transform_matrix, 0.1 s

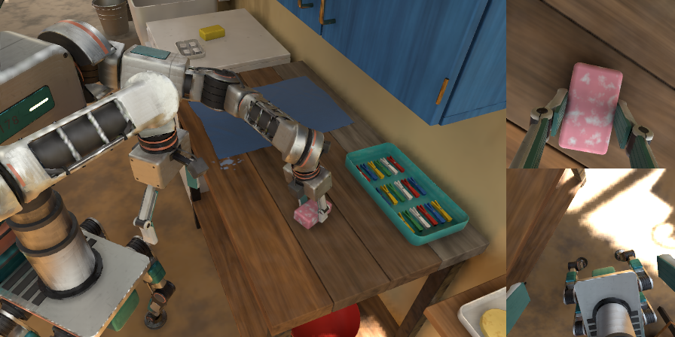R 495 9 210, 0 0 -100, 0 -100 0, 144. L 717 288 30, 11 25 -96, 92 -40 0, 54. Camera 841 -386 792, -30 67 -68, 92 40 0
right matrix: 1.000 -0.001 -0.001 0.495 -0.001 -1.000 0.000 0.009 -0.001 0.000 -1.000 0.210; gripper: 0.144
left matrix: 0.386 0.916 0.112 0.717 0.879 -0.402 0.255 0.288 0.279 0.000 -0.960 0.030; gripper: 0.054

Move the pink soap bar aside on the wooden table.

right matrix: 1.000 -0.001 -0.002 0.495 -0.001 -1.000 0.000 0.009 -0.002 0.000 -1.000 0.210
left matrix: 0.386 0.916 0.114 0.712 0.880 -0.402 0.254 0.324 0.278 0.002 -0.961 0.058; gripper: 0.040
